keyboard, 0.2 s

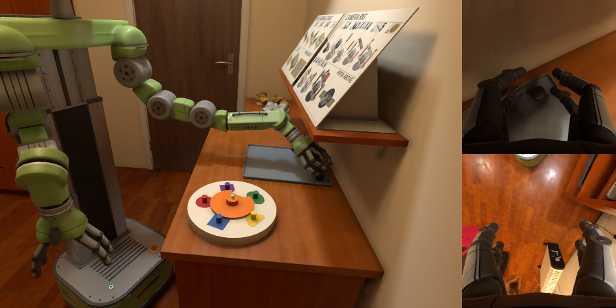R -357 525 434, 0 100 0, 97 0 25, 126, tips 18 -74 147, 18 74 147, -18 74 147, -18 -74 147. L 372 491 861, 67 56 -49, -59 0 -80, 42, tips 18 29 147, 18 -29 147, -18 -29 147, -18 28 147. Base. Camera 551, 2 46 89, 100 -3 0

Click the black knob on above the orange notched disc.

L> f13 s1
